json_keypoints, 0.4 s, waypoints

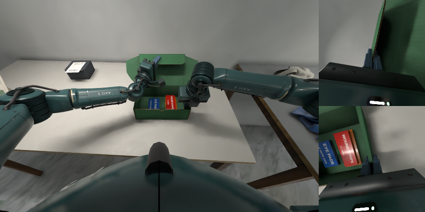R 472 -130 57, 27 0 -96, -1 -100 0, 9. L 642 5 190, 88 -44 20, 22 -1 -98, 2. Base. Head 0 49. Camera 107 0 470, 66 0 -75, 0 -100 0
{"right": {"points": [439.9, -130.2, 172.6, 471.8, -115.7, 56.9, 471.7, -144.8, 56.9]}, "left": {"points": [536.9, 57.3, 166.4, 644.7, 4.8, 179.4, 639.8, 5.0, 201.2]}, "base": [0.0, 0.0, 0.000], "head": [-0.002, 0.851]}

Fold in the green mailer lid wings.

{"right": {"points": [440.3, -130.3, 172.4, 472.1, -117.3, 56.6, 472.0, -143.6, 56.6]}, "left": {"points": [476.1, 57.7, 239.2, 581.4, 7.2, 206.0, 586.6, 7.3, 243.0]}, "base": [-0.1, 0.2, 0.000]}
